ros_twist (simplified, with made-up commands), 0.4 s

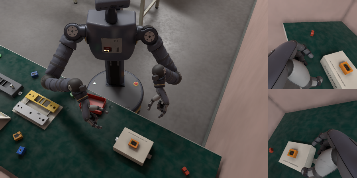R 599 -30 184, 19 86 -48, 90 -34 -26, 43, tips 15 7 125, 16 86 125, 6 43 74, -10 40 66, -21 39 59. L 544 243 162, 56 -49 -66, -59 -80 9, 35, tips 15 -12 124, 16 -81 125, 6 -43 75, -10 -40 67, -21 -39 59. Camera 1066 70 1198, -54 5 -84, 2 100 5

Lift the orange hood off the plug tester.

right_twist: {linear: {x: 0.100, y: 0.184, z: -0.097}, angular: {x: -0.41, y: -0.08, z: -0.13}}
right_gripper: {position: 0.043}
right_thumb: {thumb_x: 0.000, thumb_y: 0.000, thumb_z: 0.000}
right_index: {index_x: 0.000, index_y: 0.000, index_z: 0.000}
right_middle: {middle_x: 0.000, middle_y: 0.000, middle_z: 0.000}
right_ring: {ring_x: 0.000, ring_y: 0.000, ring_z: 0.000}
right_little: {little_x: 0.000, little_y: 0.000, little_z: 0.000}
left_twist: {linear: {x: 0.049, y: -0.050, z: -0.020}, angular: {x: 0.09, y: -0.08, z: 0.09}}
left_gripper: {position: 0.035}
left_thumb: {thumb_x: 0.000, thumb_y: 0.000, thumb_z: 0.000}
left_index: {index_x: 0.000, index_y: 0.000, index_z: 0.000}
left_middle: {middle_x: 0.000, middle_y: 0.000, middle_z: 0.000}
left_ring: {ring_x: 0.000, ring_y: 0.000, ring_z: 0.000}
left_little: {little_x: 0.000, little_y: 0.000, little_z: 0.000}
